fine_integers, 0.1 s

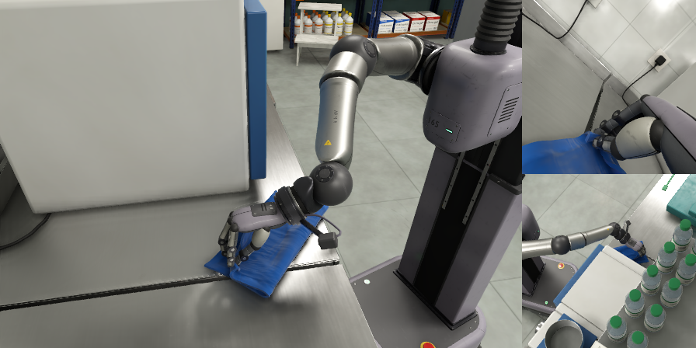R 683 87 937, 44 -1 -90, 83 -37 41, 0, tips 13 33 105, 19 42 106, 3 42 105, -11 39 102. Camera 846 498 1437, -37 -71 -60, -88 47 0
68287,8678,93661,23399,15871,5316,0,1255,3279,10472,1876,4244,10558,253,4183,10500,-1091,3869,10178

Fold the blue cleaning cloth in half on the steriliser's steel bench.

68288,8645,93365,23401,15858,5327,0,1678,6193,8947,1538,2511,9678,395,3387,10081,-1087,3852,10169
